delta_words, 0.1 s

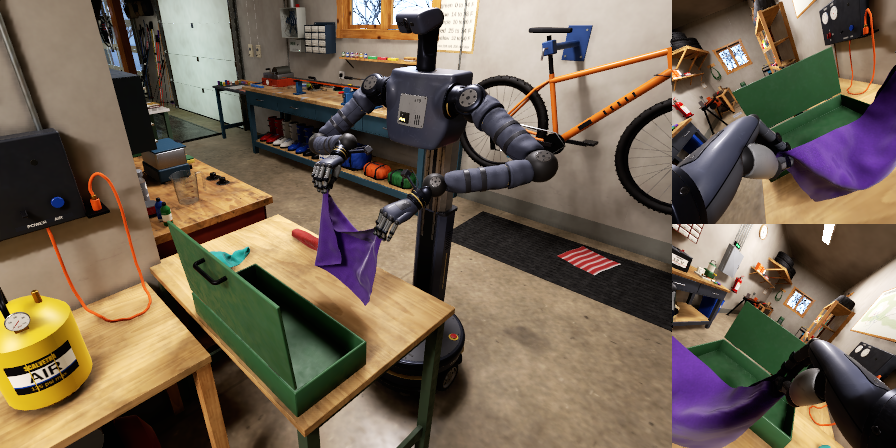R -45 539 1282, -21 85 -48, -48 -52 -71, 0, tips 17 46 121, 19 60 126, 4 55 125, -13 51 122, -27 54 109. L 120 612 1104, -43 90 6, 74 31 60, 0, tips 15 -42 125, 22 -52 126, 3 -48 125, -13 -47 122, -28 -49 110. Base. Camera 926, -1 46 89, 100 2 0

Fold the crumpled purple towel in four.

R right 5 down 17 near 1 cw 2 tipright 1t502520490i501481492m501494497r500500500l500500500 L right 22 up 9 near 21 tipnear 5 ccw 1 tipleft 1t504469484i496522490m501507496r500500500l500500500 B500500500
